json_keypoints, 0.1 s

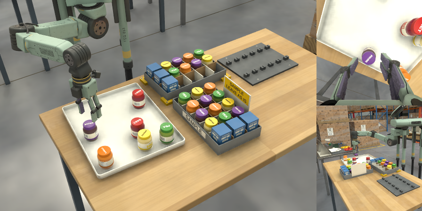R 739 -25 125, 0 0 -100, 64 77 0, 60. Base. Camera 1828 131 1009, -77 7 -63, 13 99 -4
{"arm": {"points": [739.5, -24.8, 244.6, 713.8, -55.5, 124.6, 764.8, 6.0, 124.6]}, "base": [0.0, 0.0, 0.000]}

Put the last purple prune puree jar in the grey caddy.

{"arm": {"points": [744.4, -31.3, 244.6, 719.4, -62.4, 124.6, 770.4, -0.9, 124.6]}}
